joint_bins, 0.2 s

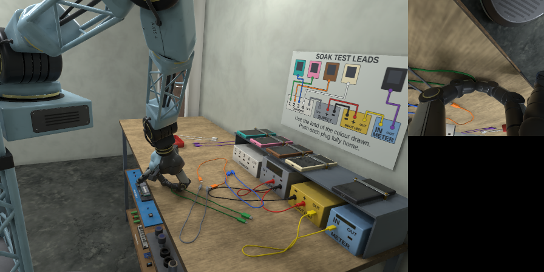R joints 85 66 43 142 41 -29 151, 412 -196 5, 31 13 -94, -30 95 3, 0, tips 0 -12 158, 30 124 157, 0 6 161, -30 125 157. Torso joints 622. Base. Camera -140 -821 489, 71 63 -32, 68 -73 7

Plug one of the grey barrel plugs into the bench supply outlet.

128 127 129 130 129 128 129 0 128 129 127 128 125 130 128 126 126 128 125 130 128 128 128 128
